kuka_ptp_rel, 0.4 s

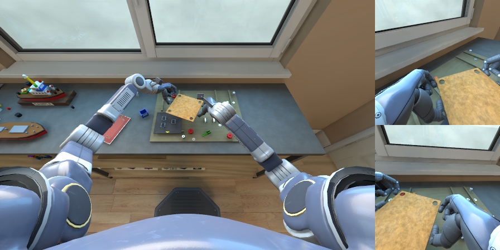R joints 42 35 -77 99 10 -64 80, 553 -69 78, 22 48 -85, 91 -41 1, 20, tips 17 22 106, 17 71 108, 6 44 74, -10 40 66, -22 39 60. L joints 29 57 -64 57 81 -54 -1, 630 75 78, -19 -49 -85, -93 36 0, 20, tips 17 -22 106, 17 -72 108, 6 -43 74, -10 -40 66, -21 -39 60. Torso joints 563. Base. Head 0 57. Camera 105 0 630, 54 0 -84, 0 -100 0

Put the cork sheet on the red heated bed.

R: GRIP(19.7)
L: GRIP(22.2)
SET_base({forward -0.8, left 17.8, turn_left -0.02})
